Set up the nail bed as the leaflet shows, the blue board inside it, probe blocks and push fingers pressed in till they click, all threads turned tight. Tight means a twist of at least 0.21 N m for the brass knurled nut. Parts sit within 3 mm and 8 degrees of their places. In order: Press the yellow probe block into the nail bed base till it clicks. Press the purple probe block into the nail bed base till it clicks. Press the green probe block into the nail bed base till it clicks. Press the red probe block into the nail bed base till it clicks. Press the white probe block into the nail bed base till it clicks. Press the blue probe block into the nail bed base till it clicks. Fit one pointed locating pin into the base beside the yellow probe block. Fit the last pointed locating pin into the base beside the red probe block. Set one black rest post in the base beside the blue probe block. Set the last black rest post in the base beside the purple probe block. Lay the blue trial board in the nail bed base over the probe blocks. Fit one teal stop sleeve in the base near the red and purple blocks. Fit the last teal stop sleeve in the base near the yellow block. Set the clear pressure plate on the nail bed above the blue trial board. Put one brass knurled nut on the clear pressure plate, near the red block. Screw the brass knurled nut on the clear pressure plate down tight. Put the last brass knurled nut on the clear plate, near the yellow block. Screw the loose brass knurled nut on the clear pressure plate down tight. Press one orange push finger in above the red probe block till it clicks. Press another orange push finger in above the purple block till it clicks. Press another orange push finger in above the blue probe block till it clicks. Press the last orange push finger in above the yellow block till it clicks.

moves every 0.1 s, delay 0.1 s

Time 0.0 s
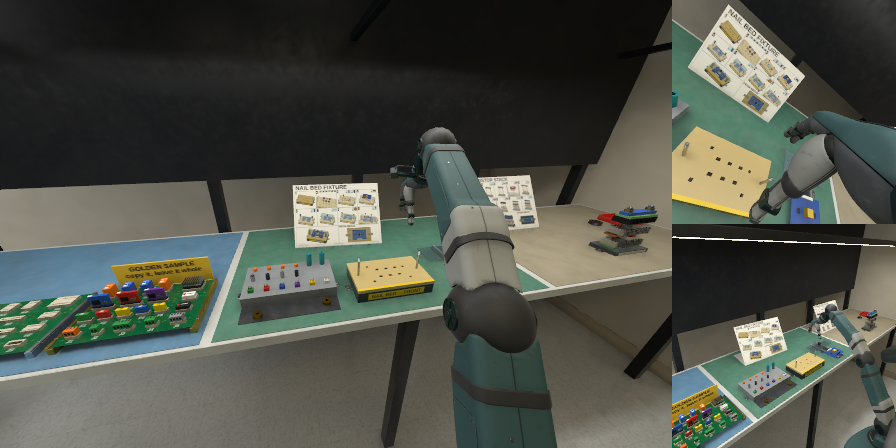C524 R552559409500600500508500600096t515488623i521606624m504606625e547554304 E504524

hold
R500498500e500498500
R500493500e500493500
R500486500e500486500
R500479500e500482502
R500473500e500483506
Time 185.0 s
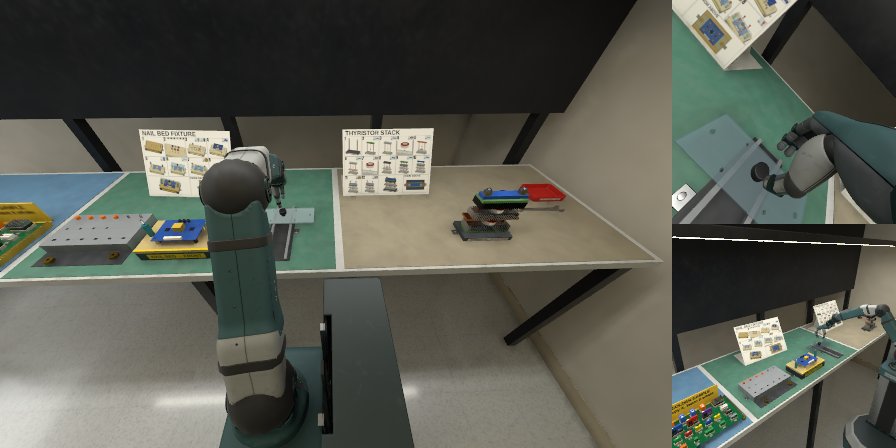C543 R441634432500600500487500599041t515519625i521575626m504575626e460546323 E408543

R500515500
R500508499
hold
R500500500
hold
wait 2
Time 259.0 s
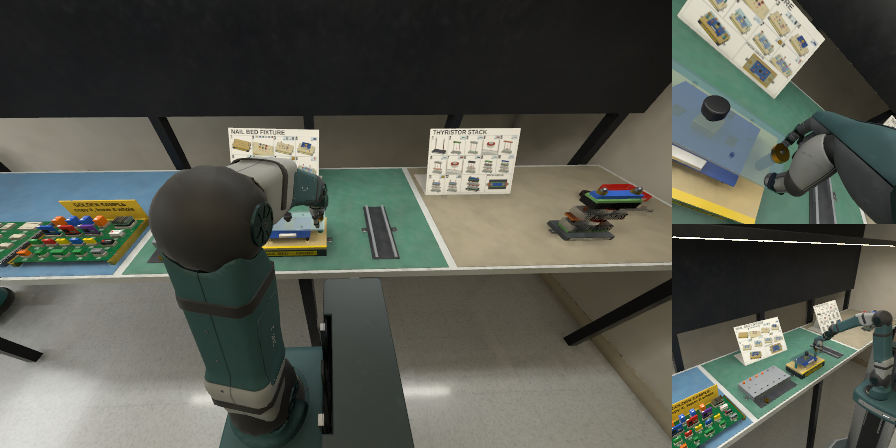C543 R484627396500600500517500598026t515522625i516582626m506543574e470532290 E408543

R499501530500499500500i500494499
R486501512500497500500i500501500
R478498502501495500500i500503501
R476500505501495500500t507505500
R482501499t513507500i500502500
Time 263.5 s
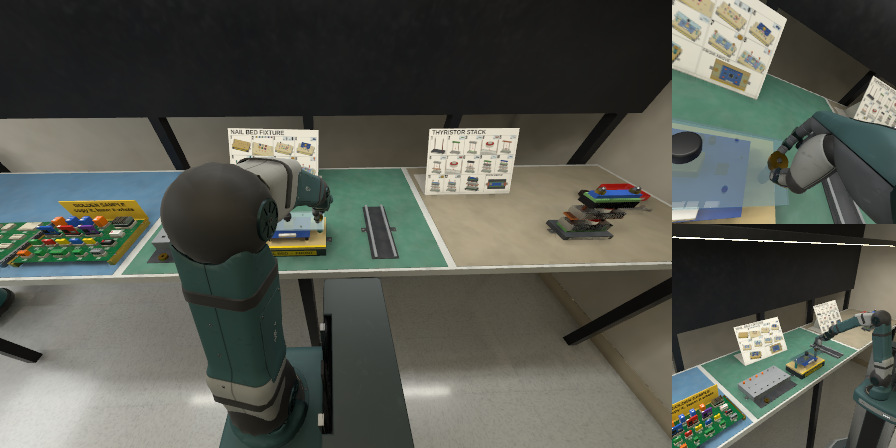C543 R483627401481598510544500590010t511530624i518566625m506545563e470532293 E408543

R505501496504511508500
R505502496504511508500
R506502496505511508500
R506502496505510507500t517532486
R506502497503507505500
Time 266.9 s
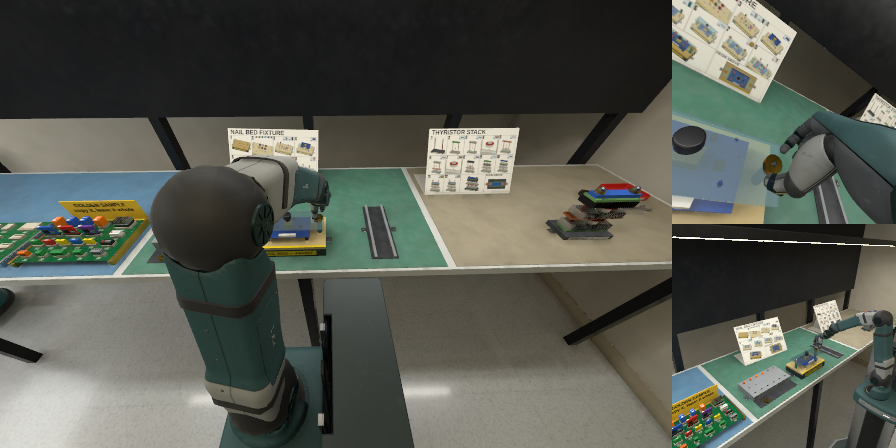C543 R483624401489599507532497595023t515521624i515573625m506543574e469532291 E408543

R497503501496487492500
R498506501496490494500
R499508501
R499509500499498499500
R499506500
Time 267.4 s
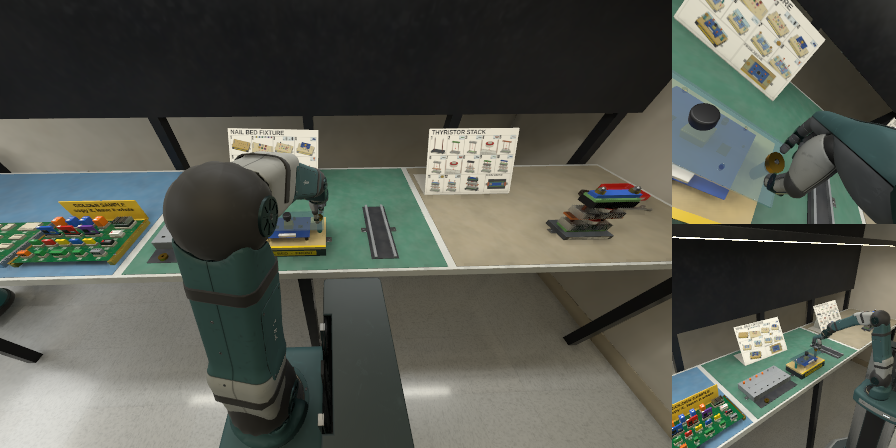C543 R483626401500600500516500599023t515521624i515573625m506543574e470533294 E408543

hold
hold
hold
R492499501500498500500i501499500
R484499500500497500500t500504500i501495499m500500499
R485499490t500499500i500499500m500501500
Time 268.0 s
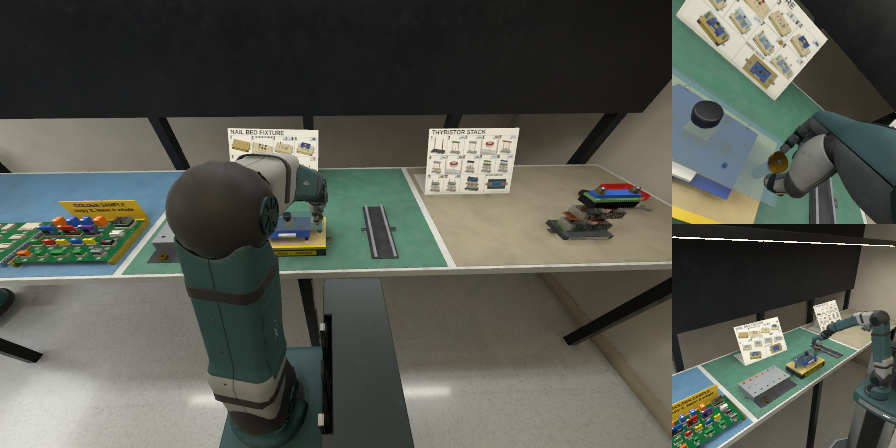C543 R481627401500600500514500599023t515521624i515573625m506543574e469533295 E408543

R493499481t500503500i500496500
R506499487501502500500t500499500i500501500m500500501
R517500497500504500500
R523501496499505500500i499494499
R526501493499505500500
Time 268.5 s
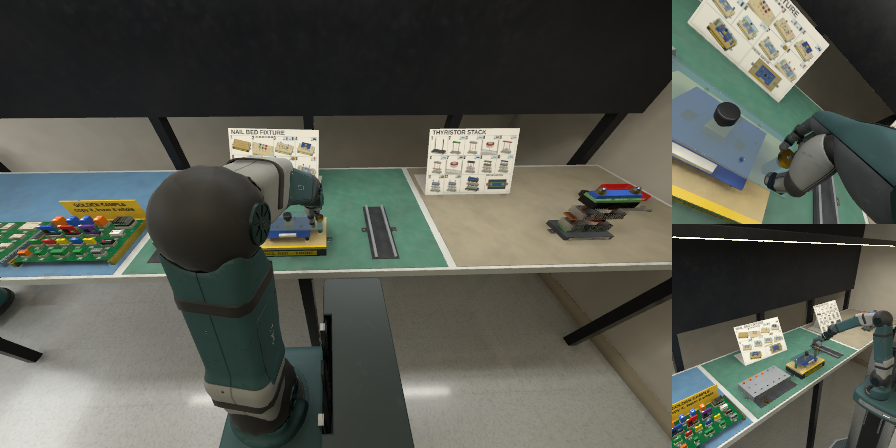C543 R480627397500600501514499599024t515522624i518577626m506544574e470532291 E408543

R525501510500504500500i496488499
R516501530i499485498
R499501529500499500500i500495499
R485500512500496500500i500501500
R478498503500495500500i500503501
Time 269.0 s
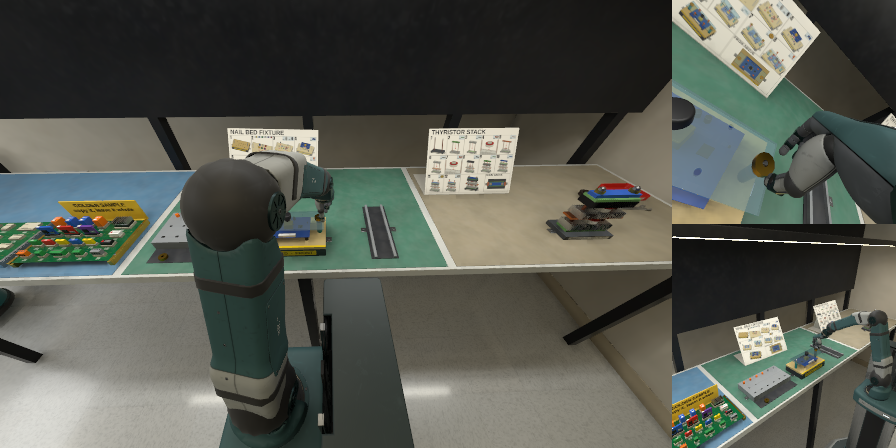C543 R487627404500600500518500598022t513519624i515569625m506543574e471534298 E408543

R476500505500495500500t507505501
R482501498t512507500
R488500486501498500500t517513501
R498500484500494496500t509512499
R504500491500489491500t500502500
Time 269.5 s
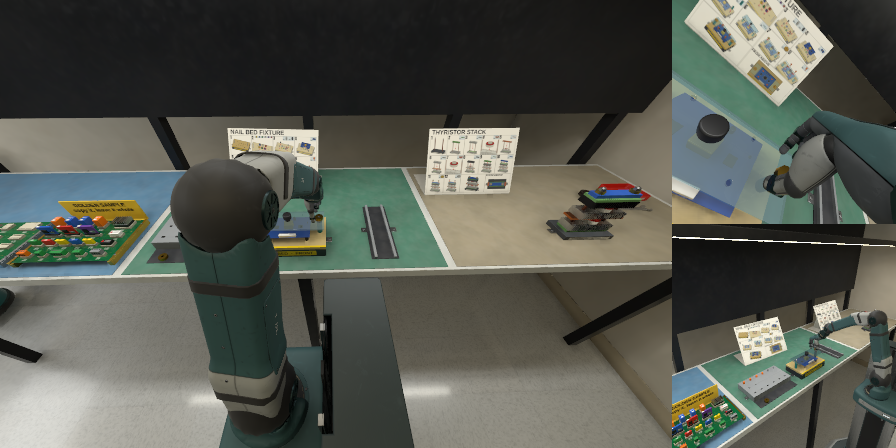C543 R478627403501600500511500599022t516521624i515572625m506543574e469533296 E408543

R505501497500486489500t498498500
R505501498500485488500t497497500
R505500498501485488500t498498500
R504500499501486488500
R502500500501491492500
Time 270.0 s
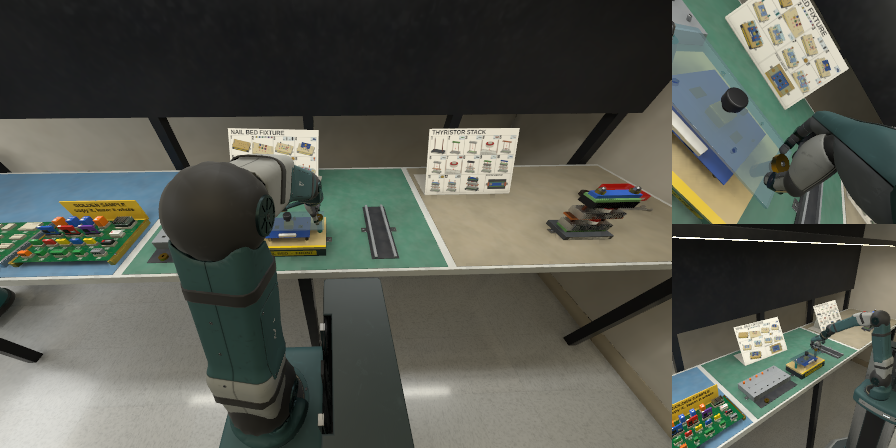C543 R481627401519598503487499599021t516522624i515572625m506543574e469533294 E408543

R501500500500496497500
hold
hold
hold
Rt500505500i500495500
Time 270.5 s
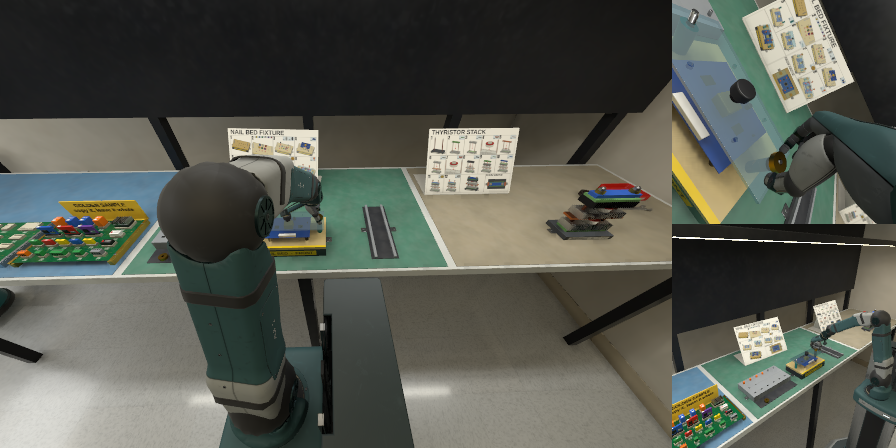C543 R482627401525597505479500598021t515522624i515572625m506543574e469533294 E408543

hold
Ri500494500
Rt500504500i500500499
hold
Rt500503499i501492498
Rt501514496i503479495m500500497
Rt502521493i504474492
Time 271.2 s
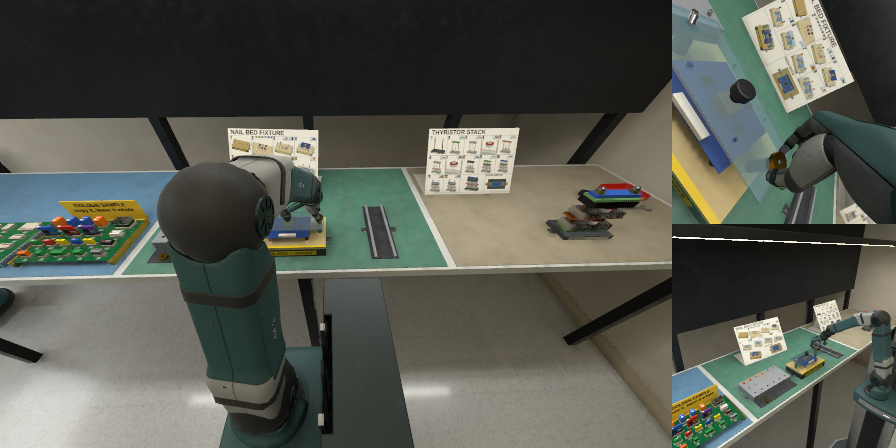C543 R482627401525597505479500598014t516528624i515569625m506543574e469533294 E408543

R501500500500503502500t502522493i504474492m500500497
R503500500499508506500t502525491i503473490m500500497
R504499501499512509500t502528489i503471488m500500497
R505499501499514510500t503529488i504469487m500500497
R505499500499514510500m500500497
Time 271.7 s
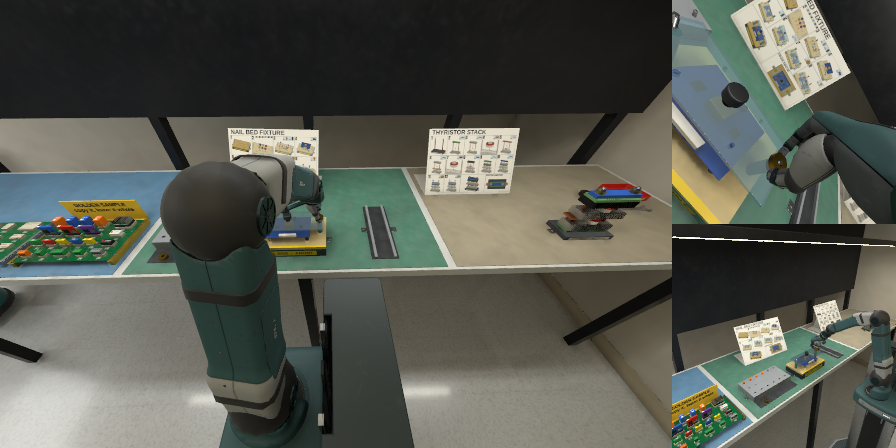C543 R482627401519598502489500599011t515529624i515566625m506544569e469533294 E408543

R505499500500514510500m500500497
R505499500501514510500
R506500499501514509500m500500497
R506500499501514509500
R505500498502514510500
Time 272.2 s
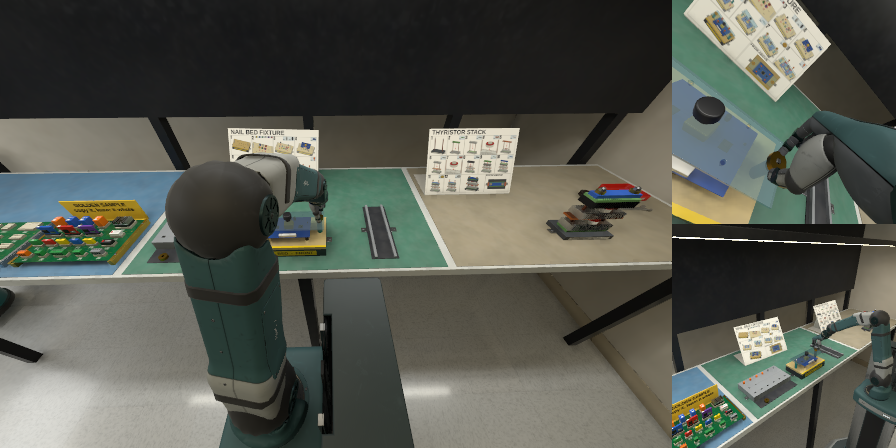C543 R483627401502600500513500599010t514529624i516565625m507544565e470533295 E408543

R504500498502512508500t505529488i504471487m500501499
hold
hold
Rt507529489m500501499
hold
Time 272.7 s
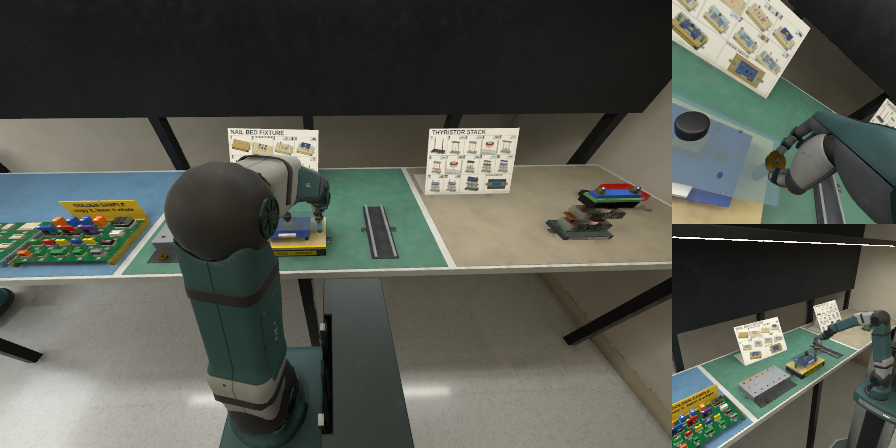C543 R484627401492600503528500596010t514529623i520565625m507545563e470533294 E408543

hold
R502500499500504503500t508529488
R502500498501508506500
R502501497502511507500
R502501497503511507500
R503501497503511507500
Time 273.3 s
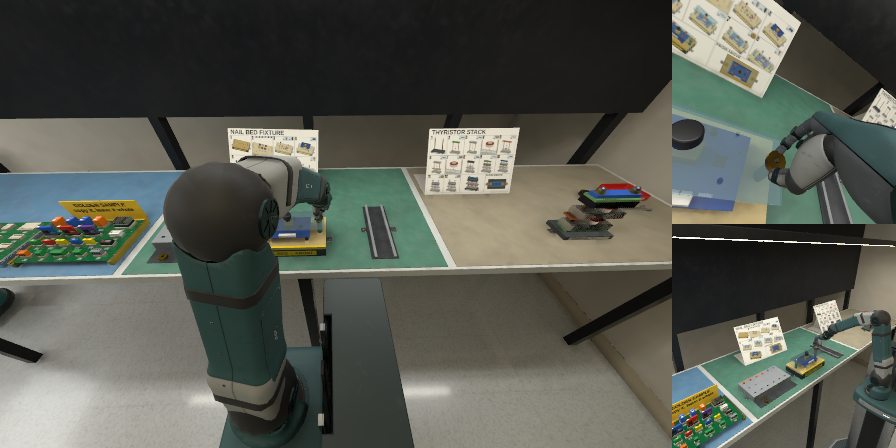C543 R484627401486599505537500593011t513530623i520565625m506545562e470533294 E408543

R503501497503510507500t511529488i500470486
R503501498502507505500
Rt513528488
hold
Rt515529488
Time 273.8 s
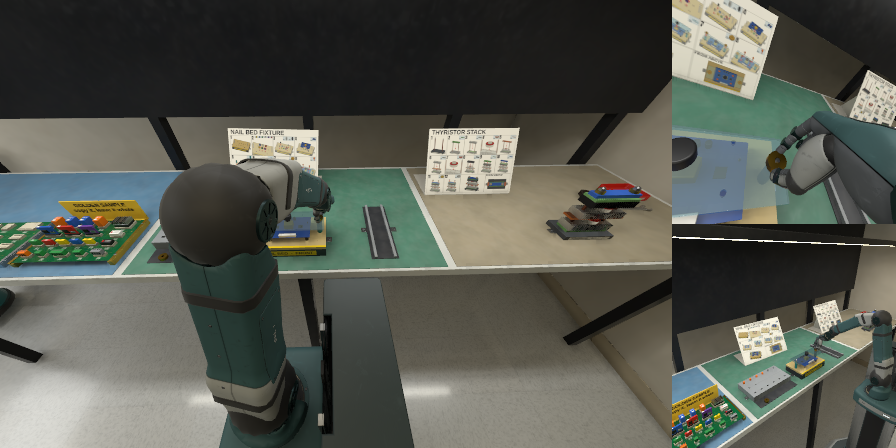C543 R483627401478597512548500588010t511530623i520565625m506545562e470532293 E408543

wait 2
R503501497502505503500
R503501497504510507500t516529488
R503501496506513509500
R503502496506512509500t517529487
R503501497504508506500
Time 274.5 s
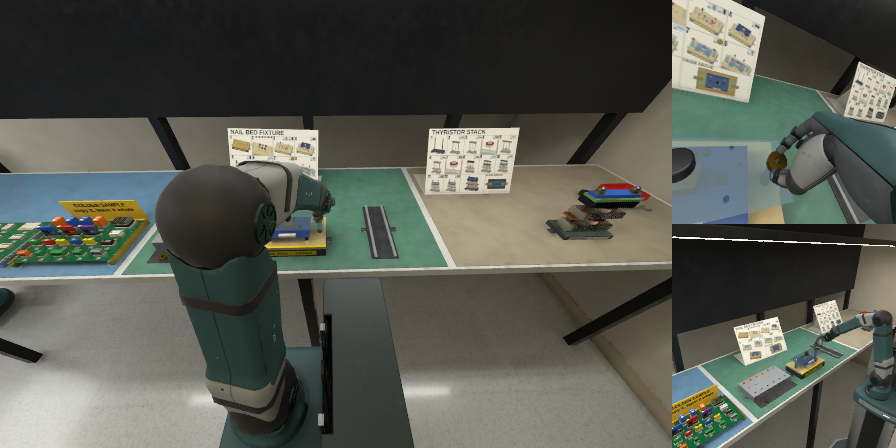C543 R483627400473594519557500582010t512530623i520566626m506545562e470532291 E408543

Rt518529487i501469486
hold
R504501498
Ri503470487
hold
hold
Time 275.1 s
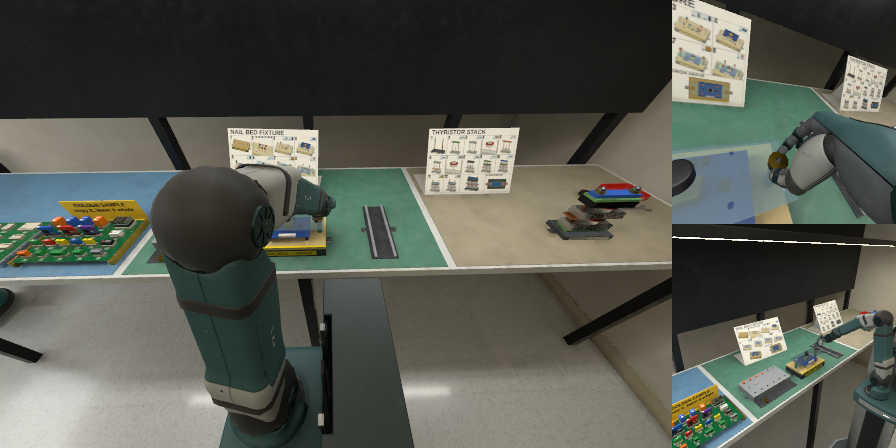C543 R483627400470592524561499579011t513530623i517567625m506545562e470532290 E408543

R500500500500500500500
hold
hold
hold
Rt511518494i502481494
Rt502503499i500497499
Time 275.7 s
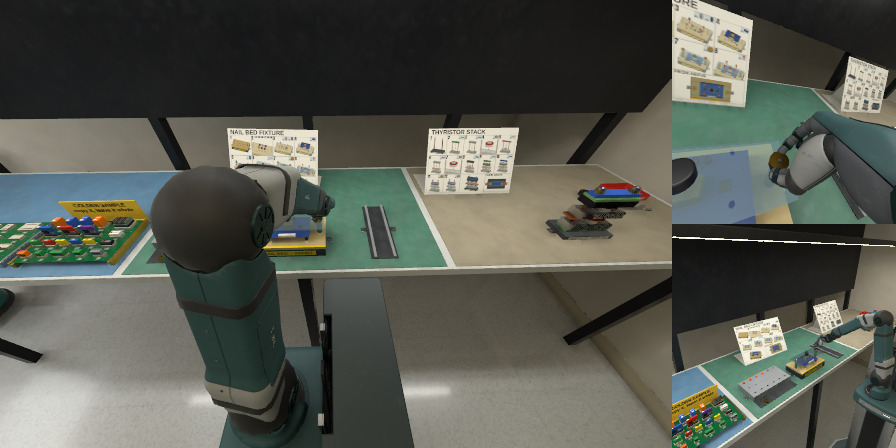C543 R482627401470592524561499579011t513530623i517567625m506545562e469532291 E408543

Rt500498500i500502500
Rt501496500i500503500
Rt502492501i500505500m500499502
Rt502492501i498505500m500499505
Rt502495501i498502500m500499506
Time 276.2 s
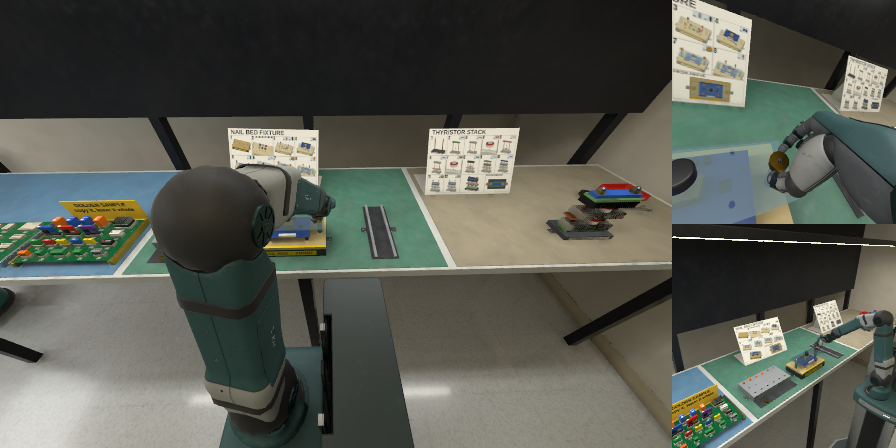C543 R483627401470592524561499579020t513524623i517572626m506545564e470532291 E408543

Ri498499500m500500506
R501496499m500500506
R502487498499501501500m500499505
R495479497499499500500m500500502
R477478496499493498500m500500502
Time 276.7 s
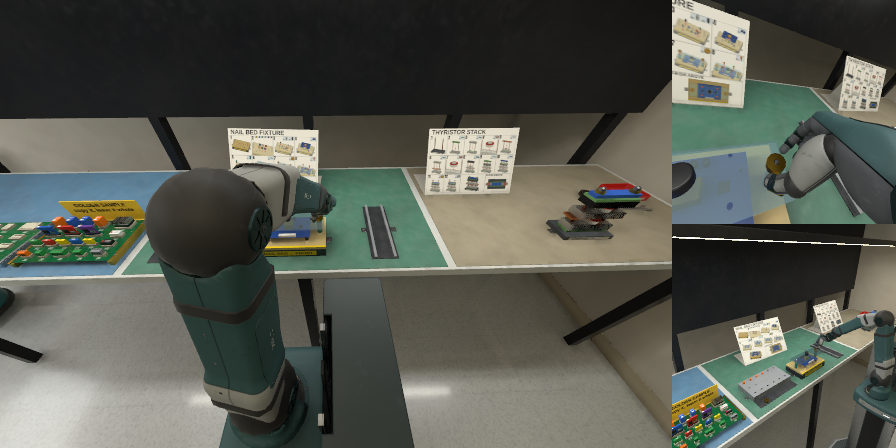C543 R483624400469592524562500578023t515521624i515573626m507543573e469532289 E408543

R459483494499487496500
R448488493498484496500
R444492493498482496500
R442496493499481496500
R441498492499481496500
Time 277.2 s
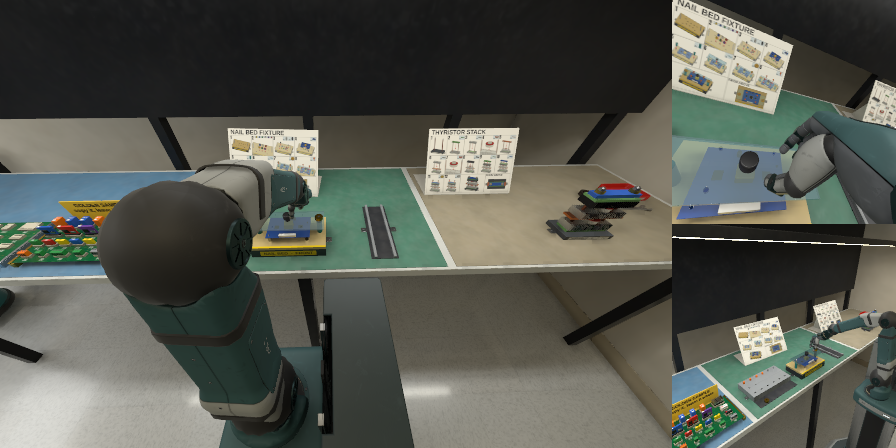C543 R462617397471595514541498591023t515521624i515573626m507544574e467530282 E408543

R440499491499481496500
R440499492499481496500
R440499492499481496500
R440499492500482496500
R439500491500482496500
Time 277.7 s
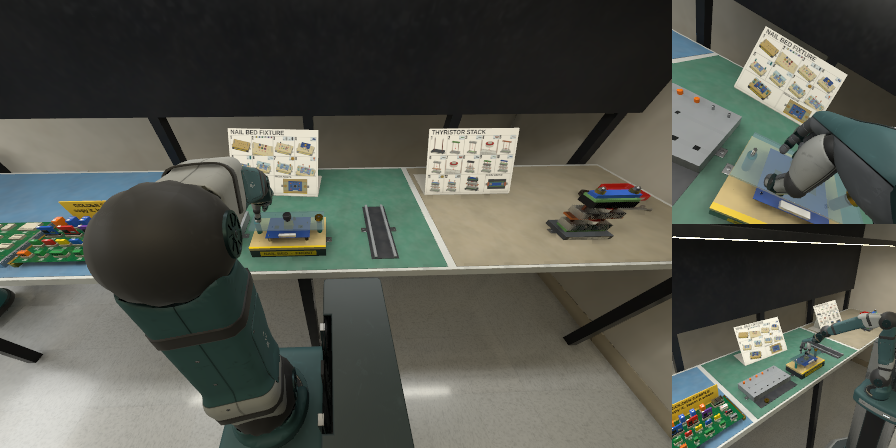C543 R434617392476597504508498600023t515521624i515573626m507544574e464530282 E408543

R439500491500481496500
R439501490500482496500
R439500490501482496500
R439500490501482496500
R439500490501482496500
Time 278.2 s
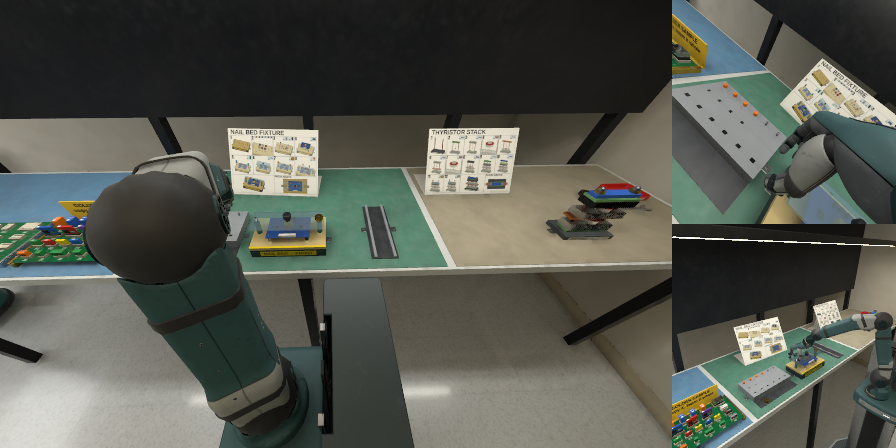C543 R405616388484599498476498597023t515521624i515573626m507544574e460531288 E408543

R439501490501483497500
R439503489502483497500
R440505489502484497500
R440508489502484497500
R441511489502485497500
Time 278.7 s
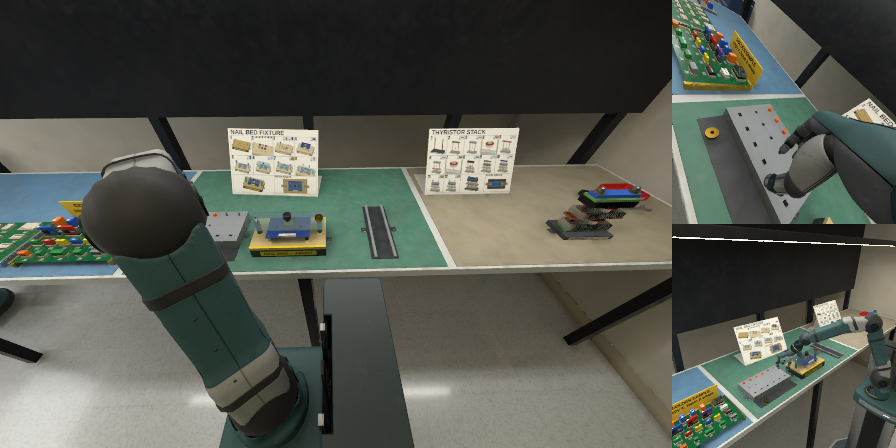C543 R376618384492600497448498586023t515521624i515573626m507544574e450535296 E408543

R443516489502485497500
R446523490502486497500
R451530491502488497500
R459537492501490498500
R469541494501493499500
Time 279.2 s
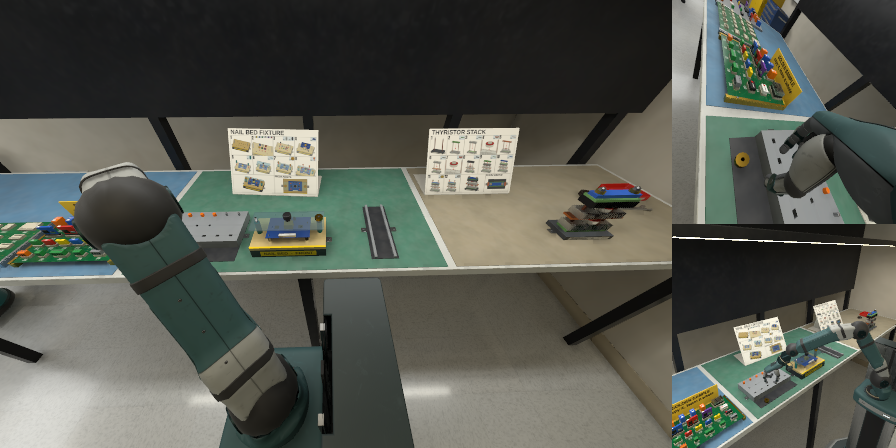C543 R350629379499600499429500571023t515521624i515573626m507544574e434543304 E408543

R481540496501496500500
R490534498
R496525498
R498516498
R499508499
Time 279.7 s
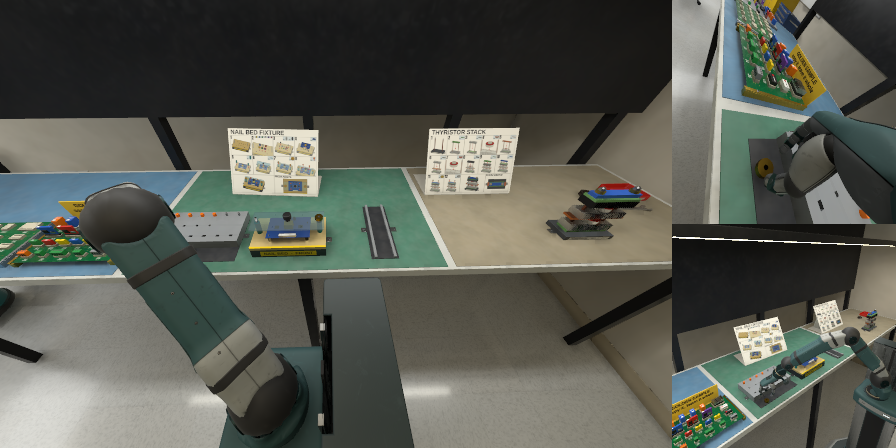C543 R343645378500600500426500567023t515521624i515573626m507544574e425550310 E408543

hold
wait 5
R501500500
hold
hold
hold
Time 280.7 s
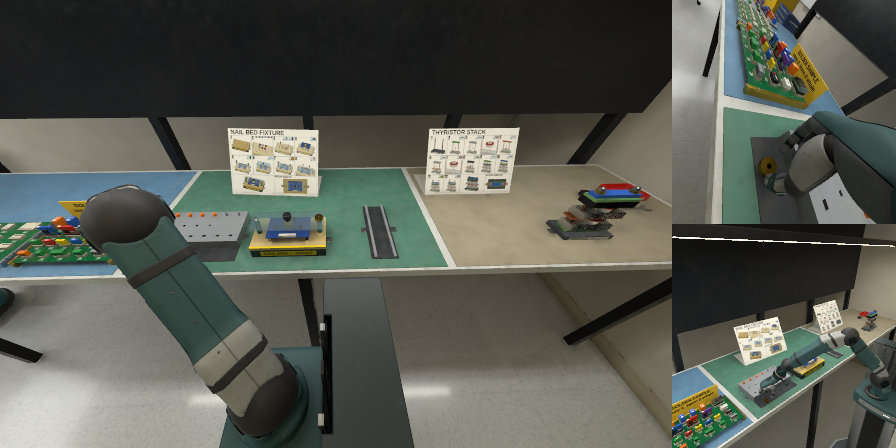C543 R343647378500600500426500567023t515521624i515573626m507544574e425551310 E408543

R500508501
R501516501
R501518500
R500514500
R500508500
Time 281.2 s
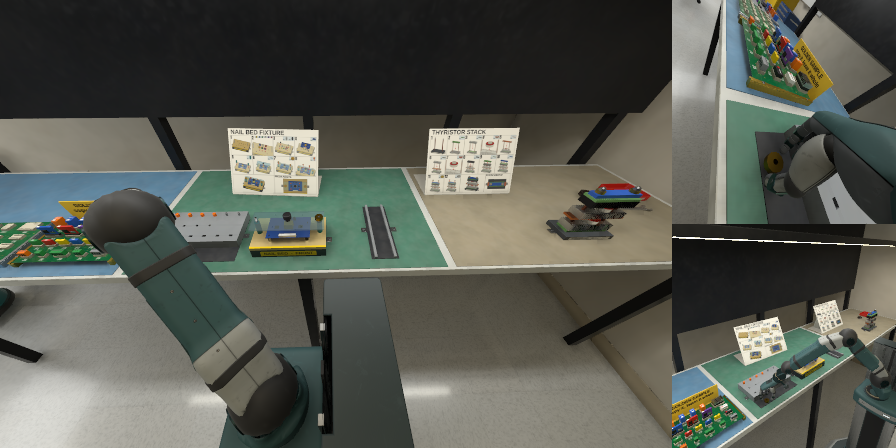C543 R343652378500600500426500567023t515521624i515573626m507544574e423552311 E408543

hold
hold
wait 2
Rt500505500i500494500
hold
Ri500493499
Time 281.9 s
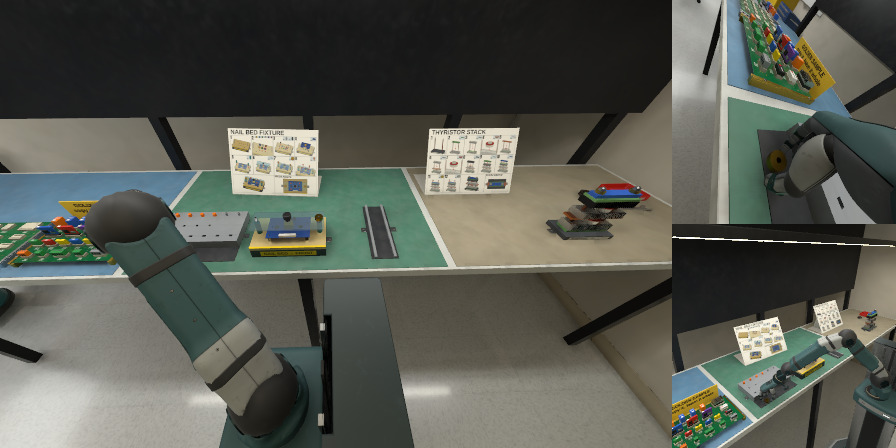C543 R343654378500600500426500567021t515522624i515571626m507544574e423553312 E408543

Rt500504500i500493499
Ri500499500
Rt501504499i501495499m500500499
Rt501510498i502489497m500500497
Rt501514496i502484495
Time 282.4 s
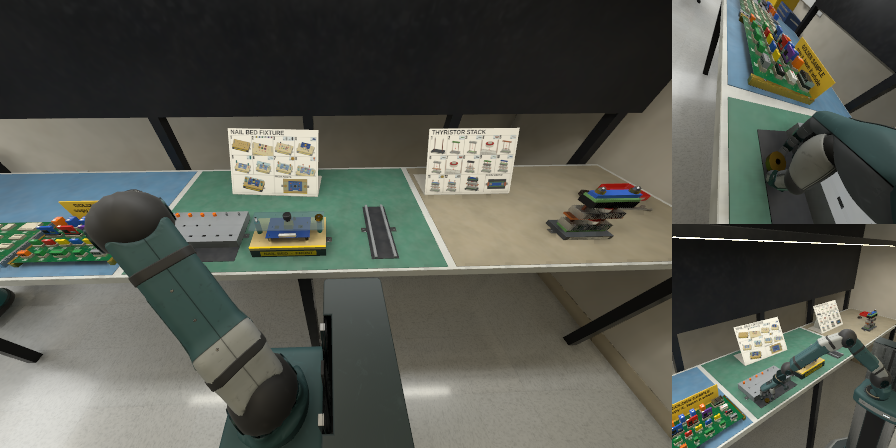C543 R343654378500600500426500567014t515526624i515566626m507544574e423553312 E408543

R500494500t501514496m500500497
R500483500t501516496i502485496m500500497
R503468500t501515496m500500497
R507455501m500500497
R514449504500502500500t500510498i502489497m500500497
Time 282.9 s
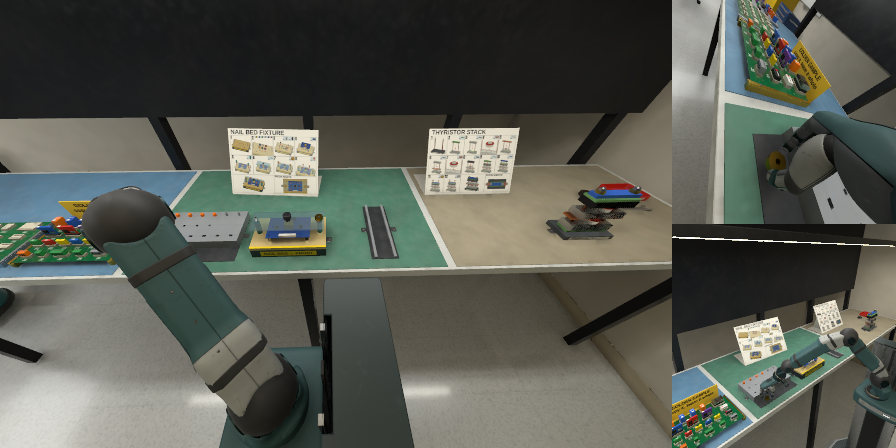C543 R344647378500600500426500567012t516527624i515564625m507544569e425551310 E408543

R523450507500504500500t500508498i502491497m500500497
R534456509500506500500t500510498i502489497m500500497
R542463511500507500500t500512497i501488496m500500497
R549471512500508499500t501514496i502487496m500501498
R553478514499509499500t501516496i502485496m500501498
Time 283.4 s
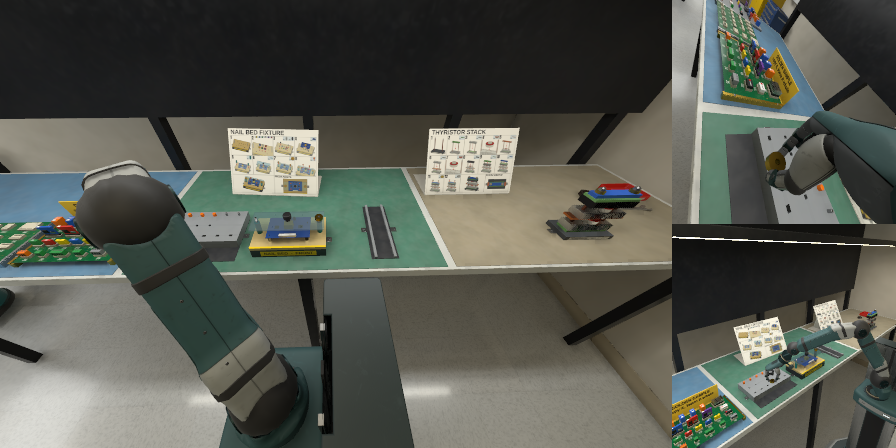C543 R357624382499600500431499573013t515526624i515564625m507544564e437541303 E408543

R555485515499510499500
R556490516500510500500t501515496i502485495
R558494516500511500500
R559497516500511499500
R559499517500511499500
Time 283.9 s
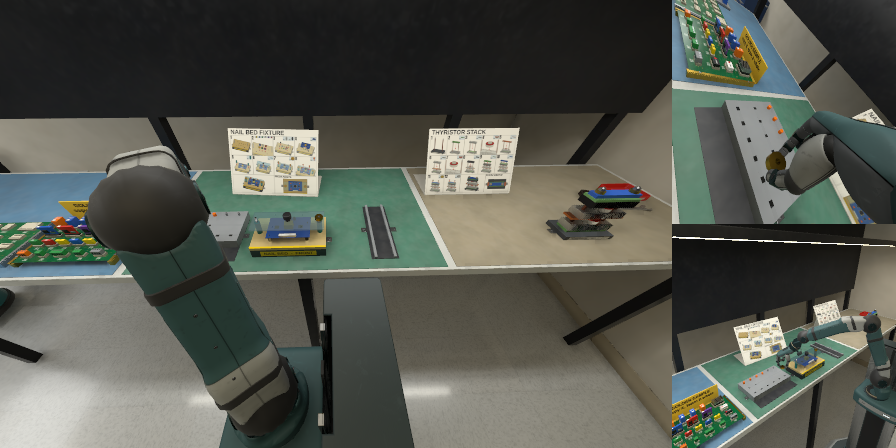C543 R384616388499600500445499584013t515527624i515564625m507545562e450535297 E408543

R559501517500512499500
R559502516500512499500
R559503516500512499500
R554505515500511499500
R546507513500510500500
